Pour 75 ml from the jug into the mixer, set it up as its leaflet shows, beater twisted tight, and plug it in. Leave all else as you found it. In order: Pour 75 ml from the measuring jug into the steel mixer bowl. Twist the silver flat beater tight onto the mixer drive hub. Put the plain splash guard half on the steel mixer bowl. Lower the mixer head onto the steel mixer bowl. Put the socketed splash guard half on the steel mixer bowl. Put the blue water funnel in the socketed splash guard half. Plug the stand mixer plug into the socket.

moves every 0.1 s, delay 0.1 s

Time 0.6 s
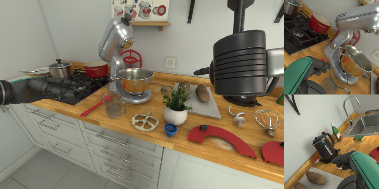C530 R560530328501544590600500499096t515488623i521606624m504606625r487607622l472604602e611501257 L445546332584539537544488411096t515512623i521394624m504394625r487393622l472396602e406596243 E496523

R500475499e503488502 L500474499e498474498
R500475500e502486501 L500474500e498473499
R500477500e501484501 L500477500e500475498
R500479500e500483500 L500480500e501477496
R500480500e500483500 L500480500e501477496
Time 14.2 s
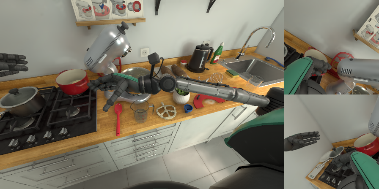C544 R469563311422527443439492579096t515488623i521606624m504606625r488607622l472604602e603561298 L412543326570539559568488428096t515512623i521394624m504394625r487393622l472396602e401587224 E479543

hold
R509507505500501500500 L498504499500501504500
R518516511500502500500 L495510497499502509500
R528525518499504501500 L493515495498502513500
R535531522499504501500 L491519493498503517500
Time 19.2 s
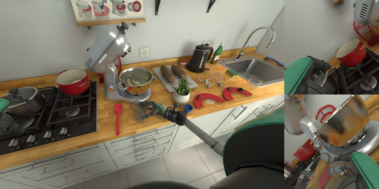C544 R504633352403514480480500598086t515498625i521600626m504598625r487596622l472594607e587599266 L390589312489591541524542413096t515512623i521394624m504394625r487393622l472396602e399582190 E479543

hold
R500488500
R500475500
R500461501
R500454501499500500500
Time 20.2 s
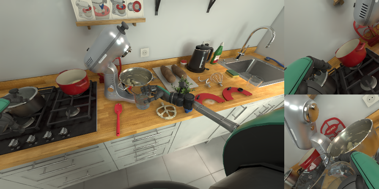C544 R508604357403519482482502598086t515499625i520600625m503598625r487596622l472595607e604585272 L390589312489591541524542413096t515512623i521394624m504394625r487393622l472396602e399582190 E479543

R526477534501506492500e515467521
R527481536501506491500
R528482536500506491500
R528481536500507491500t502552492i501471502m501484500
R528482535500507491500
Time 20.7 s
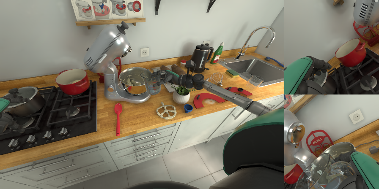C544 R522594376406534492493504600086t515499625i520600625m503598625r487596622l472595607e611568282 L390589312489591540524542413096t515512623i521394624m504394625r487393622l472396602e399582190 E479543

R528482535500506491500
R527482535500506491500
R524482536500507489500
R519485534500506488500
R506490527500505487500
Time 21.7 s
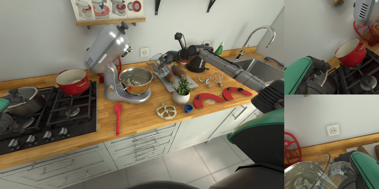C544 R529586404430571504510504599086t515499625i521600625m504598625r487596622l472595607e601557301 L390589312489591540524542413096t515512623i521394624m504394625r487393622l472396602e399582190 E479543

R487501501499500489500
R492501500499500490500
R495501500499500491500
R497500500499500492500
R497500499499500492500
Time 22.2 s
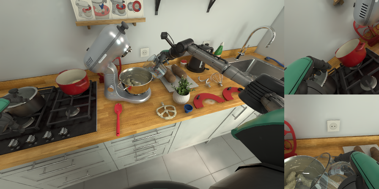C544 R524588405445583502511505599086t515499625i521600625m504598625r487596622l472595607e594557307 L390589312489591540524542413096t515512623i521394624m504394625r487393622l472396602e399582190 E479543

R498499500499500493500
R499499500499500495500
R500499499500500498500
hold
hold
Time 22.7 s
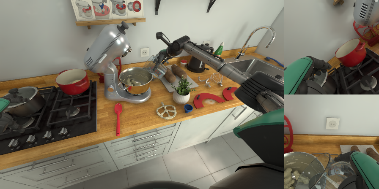C544 R523589405452588501511505599086t515499625i521600625m504598625r487596622l472595607e591556309 L390589312489591540524542413096t515512623i521394624m504394625r487393622l472396602e399582190 E479543

hold
hold
hold
R499498499
hold
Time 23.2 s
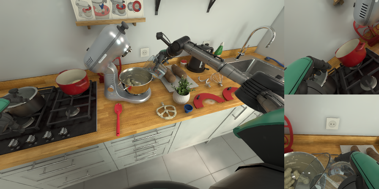C544 R523589405452588501511505599086t515499625i521600625m504598625r487596622l472595607e592556309 L390589312489591540524542413096t515512623i521394624m504394625r487393622l472396602e399582190 E479543

hold
hold
hold
hold
hold
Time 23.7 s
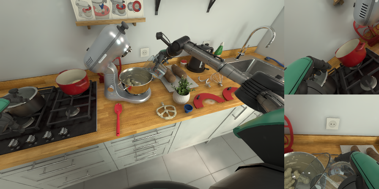C544 R523589405452588501511505599086t515499625i521600625m504598625r487596622l472595607e591556309 L390589312489591540524542413096t515512623i521394624m504394625r487393622l472396602e399582190 E479543

hold
hold
R499498500500500497500
R498498500499500494500e495493505
R497498500499500493500
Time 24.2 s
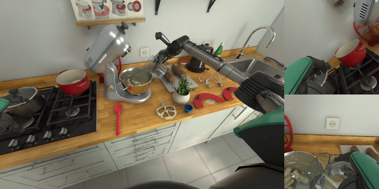C544 R523589405454589501511505599086t515499625i521600625m504598625r487596622l472595607e591556309 L390589312489591540524542413096t515512623i521394624m504394625r487393622l472396602e399582190 E479543

R498498500499500493500
R497499499499500493500t504551493m500483500
R497499500499500493500
R498498500499500493500
R498498500499500493500
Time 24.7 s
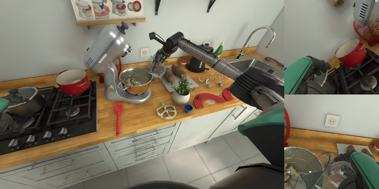C544 R522589405466594499512505599086t516499625i521600625m504598626r487596622l472595607e587553312 L390589312489591540524542413096t515512623i521394624m504394625r487393622l472396602e399582190 E479543

R497498499500500494500
R498498500500500494500
hold
Rt501552492
R500498499
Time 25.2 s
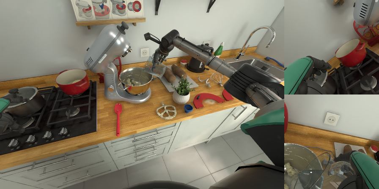C544 R521589405474597498512505599086t516499625i521600625m504598626r487596622l472595607e584552314 L390589312489591540524542413096t515512623i521394624m504394625r487393622l472396602e399582190 E479543

hold
hold
hold
hold
hold
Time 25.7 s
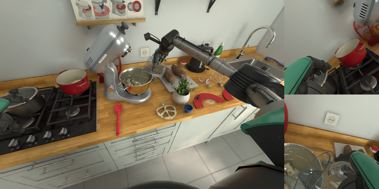C544 R521589405474597498512505599086t516499625i521600625m504598626r487596622l472595607e584552314 L390589312489591540524542413096t515512623i521394624m504394625r487393622l472396602e399582190 E479543

hold
Rt500551492m501483499
hold
hold
hold
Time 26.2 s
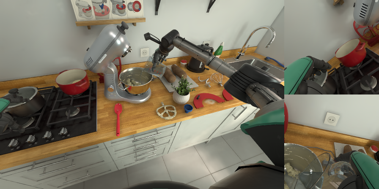C544 R521589405474597498512505599086t515499625i521600625m504598625r487596622l472595607e584552314 L390589312489591540524542413096t515512623i521394624m504394625r487393622l472396602e399582190 E479543

hold
hold
hold
hold
hold
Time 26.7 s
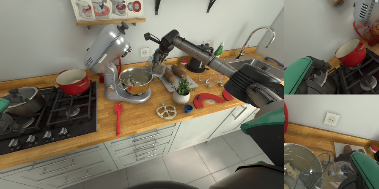C544 R521589405474597498512505599086t515499625i521600625m504598625r487596622l472595607e584552314 L390589312489591540524542413096t515512623i521394624m504394625r487393622l472396602e399582190 E479543

hold
hold
hold
hold
hold
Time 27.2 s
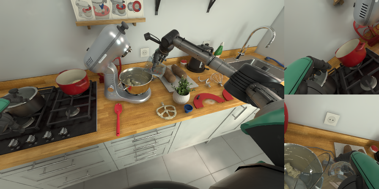C544 R521589405474597498512505599086t515499625i521600625m504598625r487596622l472595607e584552314 L390589312489591540524542413096t515512623i521394624m504394625r487393622l472396602e399582190 E479543

hold
hold
hold
hold
hold
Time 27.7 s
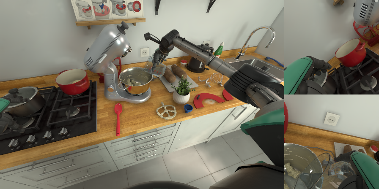C544 R521589405474597498512505599086t515499625i521600625m504598625r487596622l472595607e584552314 L390589312489591540524542413096t515512623i521394624m504394625r487393622l472396602e399582190 E479543

hold
hold
hold
hold
hold
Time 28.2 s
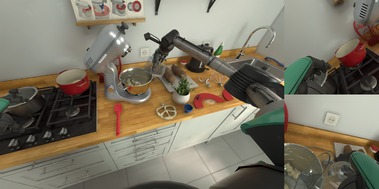C544 R521589405474597498512505599086t515499625i521600625m504598625r487596622l472595607e584552314 L390589312489591540524542413096t515512623i521394624m504394625r487393622l472396602e399582190 E479543

hold
hold
hold
hold
hold
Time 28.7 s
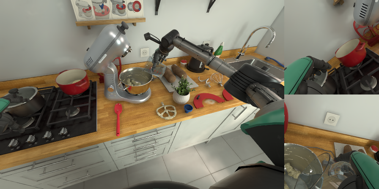C544 R521589405474597498512505599086t515499625i521600625m504598625r487596622l472595607e584552314 L390589312489591540524542413096t515512623i521394624m504394625r487393622l472396602e399582190 E479543

hold
hold
hold
hold
hold
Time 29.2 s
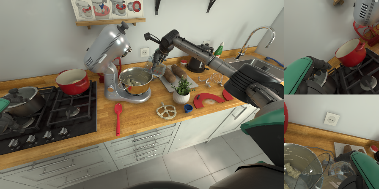C544 R521589405474597498512505599086t515499625i521600625m504598625r487596622l472595607e584552314 L390589312489591540524542413096t515512623i521394624m504394625r487393622l472396602e399582190 E479543

hold
hold
hold
hold
hold
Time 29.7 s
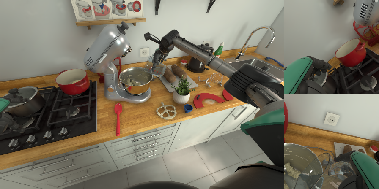C544 R521589405474597498512505599086t515499625i521600625m504598625r487596622l472595607e584552314 L390589312489591540524542413096t515512623i521394624m504394625r487393622l472396602e399582190 E479543

R502499499500499503500
R503499499501499506500
R504499499501500507500
R503498499501500506500
hold
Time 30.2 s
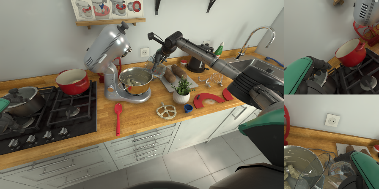C544 R522589405465594499511505599086t515499625i521600625m504598625r487596622l472595607e587553312 L390589312489591540524542413096t515512623i521394624m504394625r487393622l472396602e399582190 E479543

R500499499500500501500
hold
hold
hold
hold
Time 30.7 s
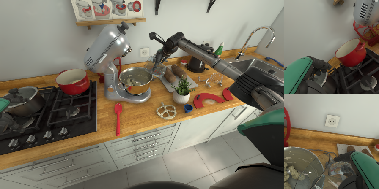C544 R522589405464593499511505599086t515499625i521600625m504598625r487596622l472595607e587554312 L390589312489591540524542413096t515512623i521394624m504394625r487393622l472396602e399582190 E479543

Rt503552492m500483499r501493500
hold
hold
hold
hold
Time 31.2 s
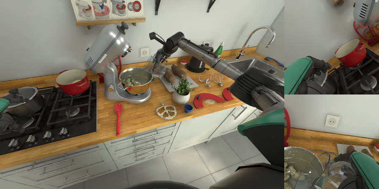C544 R522589405464593499511505599086t515499625i521600625m504598625r488596622l472595607e587554312 L390589312489591540524542413096t515512623i521394624m504394625r487393622l472396602e399582190 E479543

hold
hold
hold
hold
R502498499501500504500
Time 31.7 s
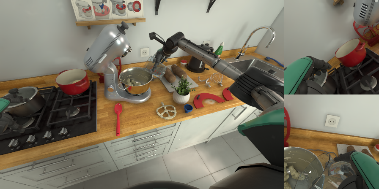C544 R522589405464593499511505599086t515499625i521600625m504598625r488596622l472595607e587554312 L390589312489591540524542413096t515512623i521394624m504394625r487393622l472396602e399582190 E479543

R503498499502500509500
R506497499502500513500
R507497499502500516500
R509496499503500518500
R512496498503500518500
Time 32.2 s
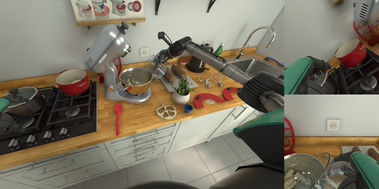C544 R523588404446584502510504599086t515499625i521600625m504598625r488596622l472595607e593555308 L390589312489591541524542413096t515512623i521394624m504394625r487393622l472396602e399582190 E479543

R518496497503500518500
R523495495503500519500
R527496493502500519500
R527497489502499518500
R516502480502497518500
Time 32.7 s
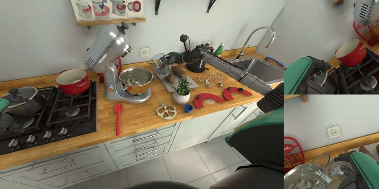C544 R534585402421561506509503600086t515499625i521600625m504598625r488596622l472595607e604558299 L390589312489591541524542413096t515512623i521394624m504394625r487393622l472396602e399582190 E479543

R500508470501495517500
R484513463500494514500
R474515460500493511500
R469517459500492510500
R468517459500492509500e500520483
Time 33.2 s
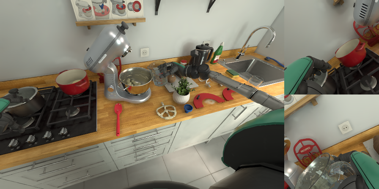C544 R529590385408538499499502600086t515499625i521600625m504598625r488596622l472595607e611562287 L390589312489591540524542413096t515512623i521394624m504394625r487393622l472396602e399582190 E479543

R469517459500493509500e498523482
R469517459500493509500e494528481
R469519459500492509500e489533479
R470519460500492509500e485534478
R474526465500494508500e480535477
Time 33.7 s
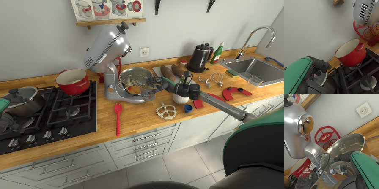C544 R512599363404523486486501599086t515499625i521600625m504598625r488596622l472595607e609576277 L390589312489591540524542413096t515512623i521394624m504394625r487393622l472396602e399582190 E479543

R478535471500495507500e476535478
R486542481
R493546491499498502500
R498544497
R499539499
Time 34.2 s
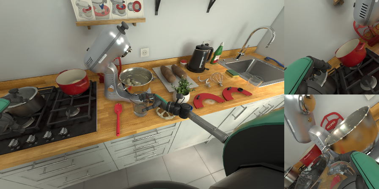C544 R504619352403514480480500598086t515499625i521600625m504598625r488596622l472595607e597593267 L390589312489591540524542413096t515512623i521394624m504394625r487393622l472396602e399582190 E479543

R500529500
R500519500
R501513500
R500510499
R500505500
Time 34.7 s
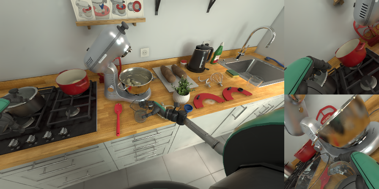C544 R504632351403514480480500598086t515499625i521600625m504598625r488596622l472595607e588599266 L390589312489591540524542413096t515512623i521394624m504394625r487393622l472396602e399582190 E479543

R500502500t501539497i499478502m500487500r500494501
Rt500513501i500493501m500496500r500498500
Rt500499500i500501500m500501500r500501500
Rt500499500i500502500r500502500l500501499
Rt500499500i500502500m500502500r500502500l500502499
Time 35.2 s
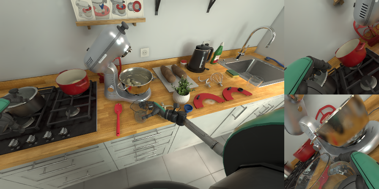C544 R504633351403514480480500598090t515496624i521601625m504599625r488597622l472595607e587599266 L390589312489591540524542413096t515512623i521394624m504394625r487393622l472396602e399582190 E479543

Rt500499500i500502500m500502500r500503500l500503499
Rt500495499i500503499m500506500r500507500l500506497
Rt500494499i500503499r500507500l500506497
Rr500506500l500505497
Rt500497499i500503499
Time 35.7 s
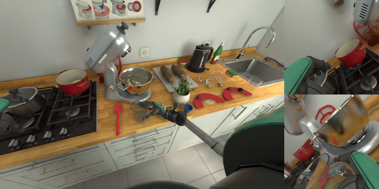C544 R504633351403514480480500598096t515490624i521604625m504605625r488605622l472601604e587599266 L390589312489591540524542413096t515512623i521394624m504394625r487393622l472396602e399582190 E479543

hold
Ri500501500
hold
hold
hold
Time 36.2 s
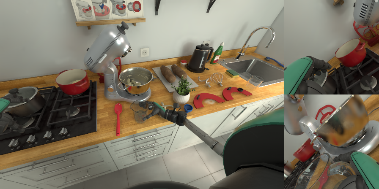C544 R504633351403514480480500598096t515488623i521606624m504606625r487607622l473601604e587599266 L390589312489591541524542413096t515512623i521394624m504394625r487393622l472396602e399582190 E479543

hold
hold
hold
hold
hold
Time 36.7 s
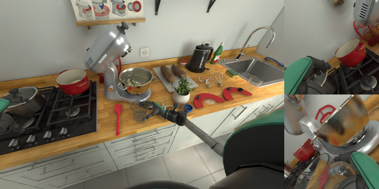C544 R504633351403514480480500598096t515488623i521606624m504606625r487607622l473602604e587599266 L390589312489591541524542413096t515512623i521394624m504394625r487393622l472396602e399582190 E479543

R501500501
hold
hold
hold
hold
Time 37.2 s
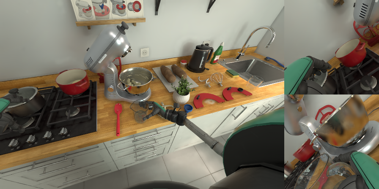C544 R504633352403514480480500598096t515488623i521606624m504606625r487607622l473602604e587599266 L390589312489591541524542413096t515512623i521394624m504394625r487393622l472396602e399582190 E479543

hold
hold
hold
hold
hold
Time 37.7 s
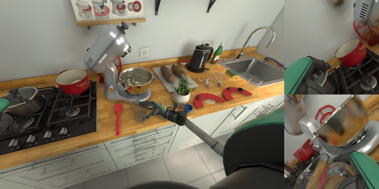C544 R504633352403514480480500598096t515488623i521606624m504606625r487607622l473602603e587599266 L390589312489591541524542413096t515512623i521394624m504394625r487393622l472396602e399582190 E479543

hold
hold
hold
hold
hold
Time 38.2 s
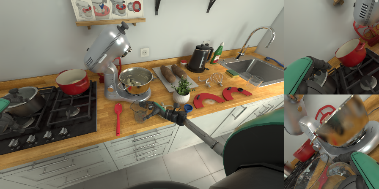C544 R504633352403514480480500598096t515488623i521606624m504606625r487607622l472602603e587599266 L390589312489591541524542413096t515512623i521394624m504394625r487393622l472396602e399582190 E479543

hold
hold
hold
hold
hold
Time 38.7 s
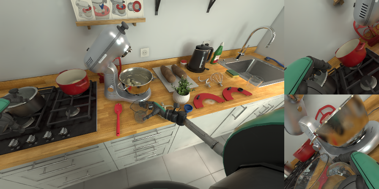C544 R504633352403514480480500598096t515488623i521606624m504606625r487607622l472603603e587599266 L390589312489591541524542413096t515512623i521394624m504394625r487393622l472396602e399582190 E479543

hold
hold
hold
hold
hold
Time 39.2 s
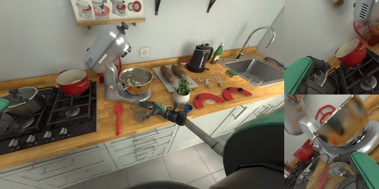C544 R504633352403514480480500598096t515488623i521606624m504606625r487607622l472603603e587599266 L390589312489591541524542413096t515512623i521394624m504394625r487393622l472396602e399582190 E479543

hold
hold
hold
hold
hold
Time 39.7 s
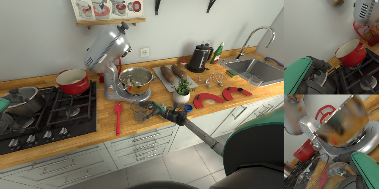C544 R504633352403514480480500598096t515488623i521606624m504606625r487607622l472603603e587599266 L390589312489591541524542413096t515512623i521394624m504394625r487393622l472396602e399582190 E479543

R512496502
R525493505e514492502
R536491507e518489503
R541489508e518489502
R544489507499498499500e519487503
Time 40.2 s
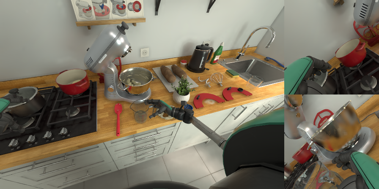C544 R515631354403514480480500598096t515488623i521606624m504606625r487607622l472603603e592597266 L390589312489591541524542413096t515512623i521394624m504394625r487393622l472396602e399582190 E479543

R543489504498496498500e521484506
R537491497495491494500
R529495488491486490500
R523496484488485487500
R520496484487485484500
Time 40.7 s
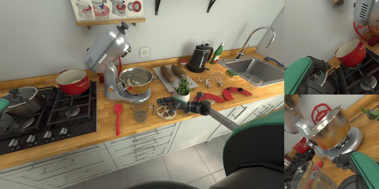C544 R535627352409522464466512593096t515488623i521606624m504606625r487607622l472603603e604586270 L390589312489591541524542413096t515512623i521394624m504394625r487393622l472396602e399582190 E479543

R518496485487487481500
R516495487487491479500
R513495490488495477500
R511496492489498476500
R509496494490501476500
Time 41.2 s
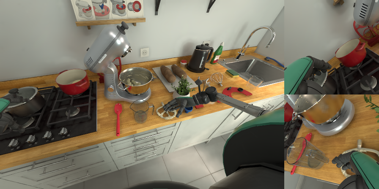C544 R544625344429541443463547580096t515488623i521606624m504606625r488607622l472603603e615567277 L390589312489591540524542413096t515512623i521394624m504394625r487393622l472396602e399582190 E479543

R507496496491504476500
R506496498492507476500
R506497500494510476500
R505498501496512477500
R503498502497513478500
